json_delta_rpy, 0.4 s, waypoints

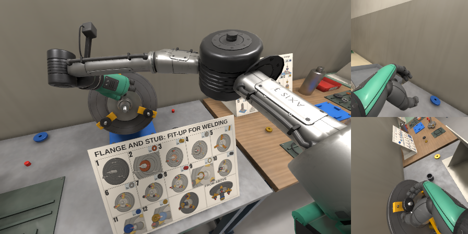R 613 9 307, 90 2 -43, -20 -86 -47, 49, tips 15 15 124, 23 79 126, 6 78 125, -10 40 66, -21 39 59. L 534 502 164, 83 -24 -51, -47 -80 -38, 52, tips 16 -13 124, 24 -80 125, 6 -81 125, -10 -40 66, -21 -39 60. Base. Head -18 40. Camera 92 -26 565, 71 -24 -66, -31 -95 1

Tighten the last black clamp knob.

{"right": {"position": {"x": -1.3, "y": 4.5, "z": -1.0}, "rotation": {"roll": -37.6, "pitch": 4.6, "yaw": 17.0}, "thumb": {"thumb_x": 0.0, "thumb_y": -0.1, "thumb_z": 0.0}, "index": {"index_x": 0.0, "index_y": -0.2, "index_z": 0.0}, "middle": {"middle_x": 0.0, "middle_y": 0.4, "middle_z": 0.0}, "ring": {"ring_x": -0.1, "ring_y": -0.2, "ring_z": -0.2}, "little": {"little_x": 0.2, "little_y": 0.0, "little_z": 0.0}}, "left": {"position": {"x": -0.1, "y": -0.1, "z": 0.0}, "grip": 0.55, "thumb": {"thumb_x": -0.1, "thumb_y": -0.1, "thumb_z": 0.0}, "index": {"index_x": 0.0, "index_y": -0.1, "index_z": 0.0}, "middle": {"middle_x": 0.0, "middle_y": -0.4, "middle_z": 0.2}, "ring": {"ring_x": 0.0, "ring_y": -0.1, "ring_z": -0.9}, "little": {"little_x": -0.6, "little_y": 0.0, "little_z": -0.6}}}
